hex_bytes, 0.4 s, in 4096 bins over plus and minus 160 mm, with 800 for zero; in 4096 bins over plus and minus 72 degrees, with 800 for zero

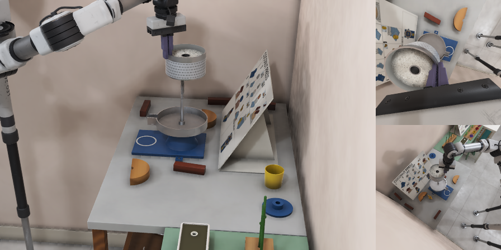R -54 621 1638, 3 100 -1, -91 3 -41, 3. Base. Camera 961, 1 47 88, 100 -2 0

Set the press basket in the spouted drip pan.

80B87A900800800800FF4800800800
